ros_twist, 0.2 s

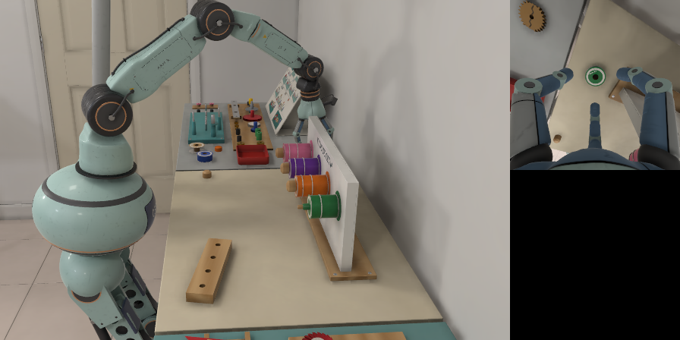R 597 220 124, 13 7 -99, -8 -99 -8, 73, tips 0 -44 146, 39 22 146, -39 22 146. Base. Camera 259 -1467 729, 8 92 -38, 100 -8 1

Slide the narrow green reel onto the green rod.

twist: {linear: {x: -0.066, y: -0.027, z: -0.150}, angular: {x: -0.24, y: 0.44, z: 0.31}}
gripper: {position: 0.074}
thumb: {thumb_x: 0.000, thumb_y: 0.000, thumb_z: 0.000}
index: {index_x: 0.000, index_y: 0.000, index_z: 0.000}
middle: {middle_x: 0.000, middle_y: 0.000, middle_z: 0.000}
cmd_vel: {linear: {x: 0.000, y: 0.000}, angular: {z: 0.00}}
